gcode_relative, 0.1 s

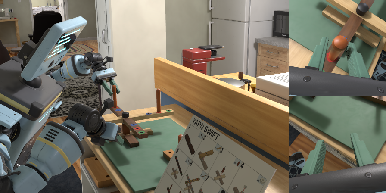R 465 -198 176, 28 71 -65, 93 -37 0, 44. L 386 375 186, 54 -52 -67, -69 -72 0, 33. Base. Camera 664 -1414 682, -7 96 -28, 100 6 -3

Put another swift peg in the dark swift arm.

T1 G91 G1 X18.8 Y11.6 Z-2.0 A0.0 B0.0 C-3.9 S39.8
T2 G91 G1 X-4.9 Y5.8 Z6.9
